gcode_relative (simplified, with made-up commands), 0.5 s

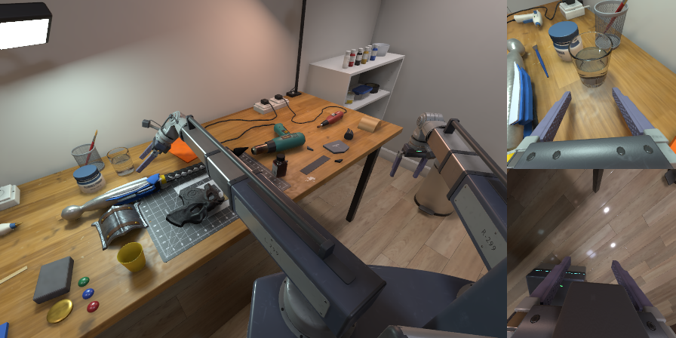R 649 -260 693, 0 0 -100, 0 -100 0, 80. L 518 802 777, -27 71 -65, 94 35 0, 80. Camera -158 262 1313, 78 11 -62, 12 -99 -2

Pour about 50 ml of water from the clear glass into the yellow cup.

T2 G91 G1 X-17.1 Y57.8 Z0.9
